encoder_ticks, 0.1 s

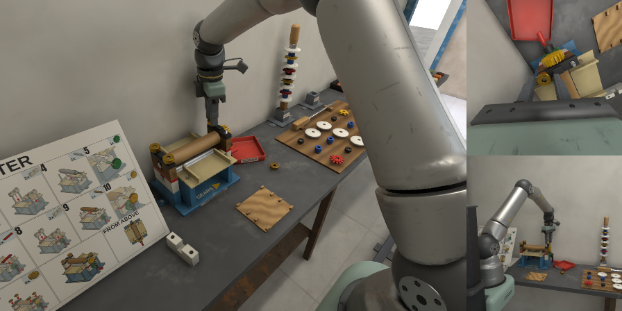R joints 18 41 7 79 -5 60 103, 630 -145 177, 0 0 -100, -92 40 0, 36. Torso joints 513. Base. Camera 111 284 569, 55 -56 -62, -70 -72 2
2253,2512,2123,2950,1991,2733,3221,36,513,0,0,2048

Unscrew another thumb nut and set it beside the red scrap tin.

2253,2512,2123,2950,1991,2733,3222,36,513,0,0,2048
